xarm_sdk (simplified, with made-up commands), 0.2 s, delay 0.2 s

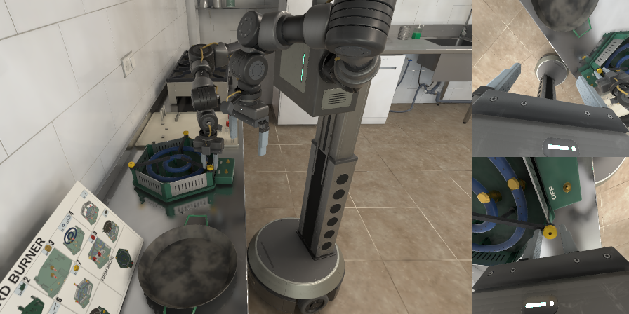R 474 30 123, 0 0 -100, -89 45 0, 35. L 417 323 384, 0 0 -100, 38 -93 0, 110. Base. Camera 642 986 790, -23 -81 -54, -96 28 -1
right.set_servo_cartesian([473.7, 29.5, 122.8, 179.9, 0.1, -116.8])
right.set_gripper_position(270)
left.set_servo_cartesian([417.4, 323.3, 383.8, -180.0, 0.1, 22.1])
left.set_gripper_position(850)
base.move(0.0, 0.0, 0.0)

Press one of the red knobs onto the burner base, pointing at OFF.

right.set_servo_cartesian([473.8, 18.6, 149.2, 179.8, 0.0, -115.8])
right.set_gripper_position(216)
left.set_servo_cartesian([417.6, 323.5, 383.8, -180.0, 0.1, 22.1])
